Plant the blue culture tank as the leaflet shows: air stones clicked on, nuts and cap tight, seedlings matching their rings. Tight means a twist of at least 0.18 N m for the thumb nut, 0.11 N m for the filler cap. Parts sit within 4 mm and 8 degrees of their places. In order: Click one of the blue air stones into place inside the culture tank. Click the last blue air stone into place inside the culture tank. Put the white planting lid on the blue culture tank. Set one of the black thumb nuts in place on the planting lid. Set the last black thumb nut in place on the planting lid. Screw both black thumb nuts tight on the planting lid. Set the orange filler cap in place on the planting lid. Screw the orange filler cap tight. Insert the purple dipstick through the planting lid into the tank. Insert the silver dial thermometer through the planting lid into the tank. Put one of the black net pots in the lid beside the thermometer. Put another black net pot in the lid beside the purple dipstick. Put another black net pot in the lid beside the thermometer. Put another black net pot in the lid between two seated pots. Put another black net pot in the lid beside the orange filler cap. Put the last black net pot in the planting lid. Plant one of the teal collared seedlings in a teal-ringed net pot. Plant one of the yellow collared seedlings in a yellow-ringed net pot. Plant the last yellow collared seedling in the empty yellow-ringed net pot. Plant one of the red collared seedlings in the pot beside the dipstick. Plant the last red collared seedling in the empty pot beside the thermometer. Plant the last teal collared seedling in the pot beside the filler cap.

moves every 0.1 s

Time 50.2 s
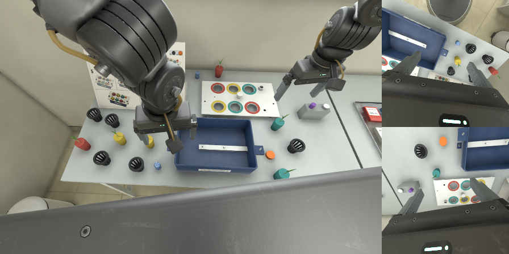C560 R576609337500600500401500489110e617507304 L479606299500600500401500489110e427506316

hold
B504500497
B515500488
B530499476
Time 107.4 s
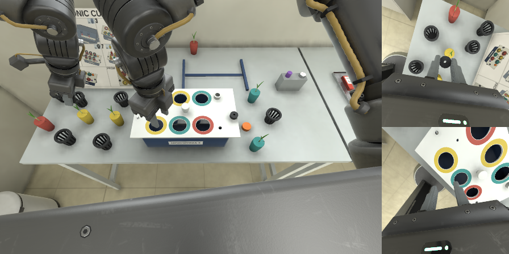C560 R471606315500600500550500587038e526514328 L397610336458591495489500599025e389511308

hold
R514502503500491500507 L515500497500494499500e516494504
R531504508500482500500 L533500496500487499500e528493509
R547506512500474500500 L551500495500482499500e536497514
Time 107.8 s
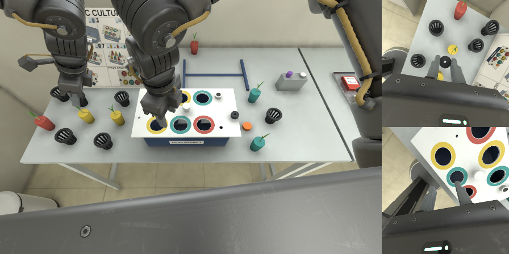C560 R479607317500600500536499593045e532513330 L405610335460591491478500598025e395509311

R556507514500470500500 L560500494501479499500e537502515
R558508514500467500500 L562502492500477499500e543501514
R556508513500466500500 L560505491500476499500e543505513
R555507513499466500500 L559508491499476499500e540511513
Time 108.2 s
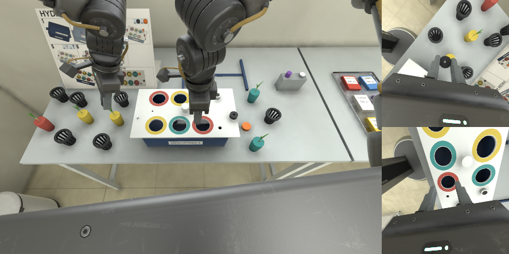C560 R500610322500600501492499600045e551513333 L428611332465592480449500586025e411510316

R556508513499467499500 L557512492499477500500
R557509514500467499500 L548518494499479501500
R556511514500467500500 L535523495499483501500
R548512512500470500500 L519522497499490500500
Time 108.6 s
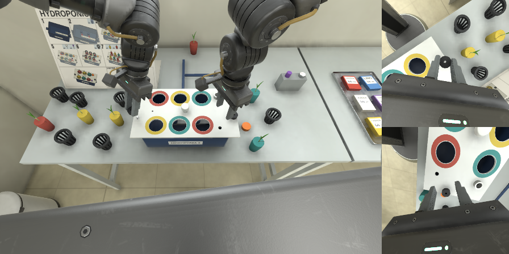C560 R522614328499600500450500587045e573516333 L445619329470591470429500570025e422519321

R538512509500475500500 L506517499500496500500
R522508505500485499500 L500510500
L498505500
L499502500
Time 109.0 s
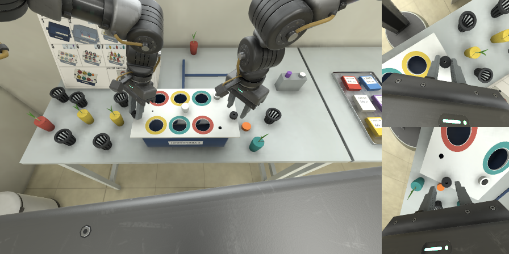C560 R530617329500600500435500576045e584519331 L446622330471591470428500569025e424523322

hold
hold
hold
L501500500
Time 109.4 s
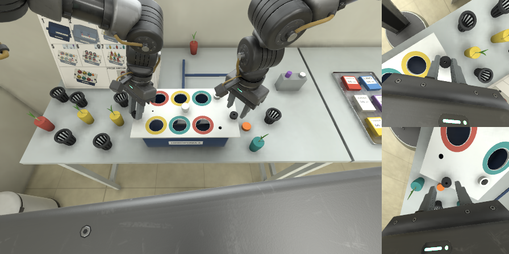C560 R530617329500600500435500576045e584519331 L446623330471591470428500569025e424523322

L501502500
L501504500
L500505500
L500505500
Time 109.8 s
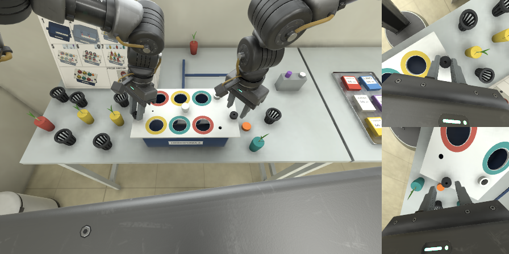C560 R530617329500600500435500576045e584519331 L446624330471591470428500569025e424524323

L500505500
hold
hold
L500500500500500500500
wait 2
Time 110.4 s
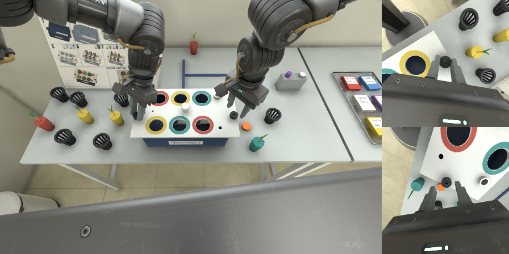C560 R530617329500600500435500576045e584519331 L446625330471591470428500569025e424525323

L500500500500500500513
hold
hold
hold
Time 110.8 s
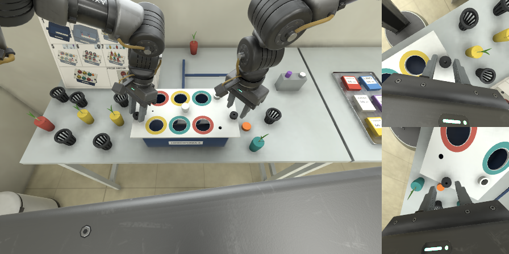C560 R530617329500600500435500576045e584519331 L446625330471591469428500569038e424525323

L500494499
L500484499
L500481500502501496500
L500486501507504490500e471481491
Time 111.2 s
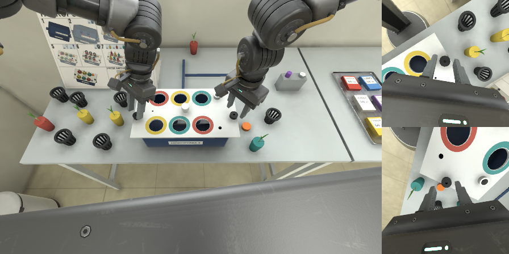C560 R530617329500600500435500576045e584519331 L446620330473592471428501570038e422522322

L500492501512507486500
L500495500514508484500
L501495500514508484507
L501494501515508484500
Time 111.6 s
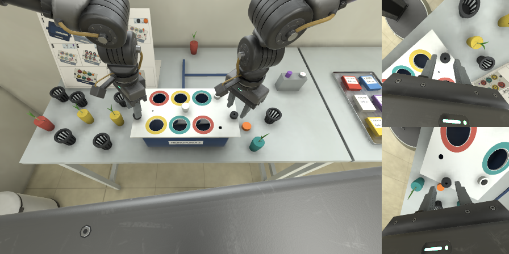C560 R530616330500600500435500576045e584519331 L447617330492599491437502577045e406517318

L501495501512507488500
L501497500507504493500
hold
hold
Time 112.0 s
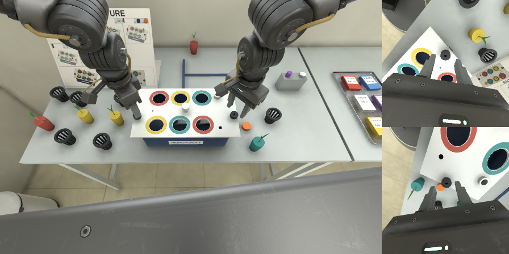C560 R530616329500600500435500576045e584519331 L447616330500600500441500581045e396516314

hold
hold
hold
hold
hold
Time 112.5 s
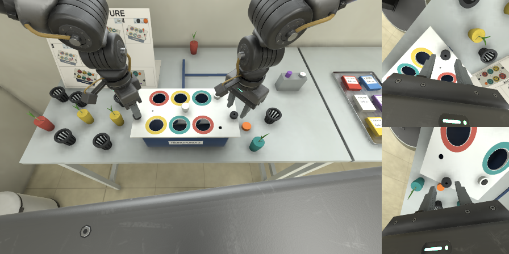C560 R530616329500600500435500576045e584519331 L447616330500600500441500580045e396516314

L500512500
L500523500499500501500
L499526500
L500519501500500500460
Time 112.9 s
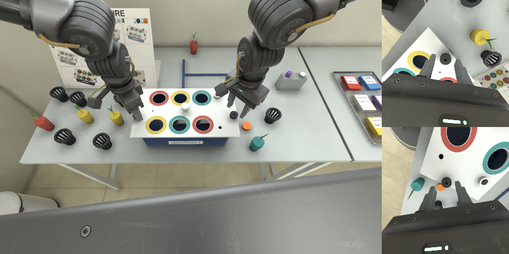C560 R530616329500600500435500576045e584519331 L447623330499600499441500580045e397521317

L500511500500500500460
L500505499500500500460
L500501499500500500463
hold
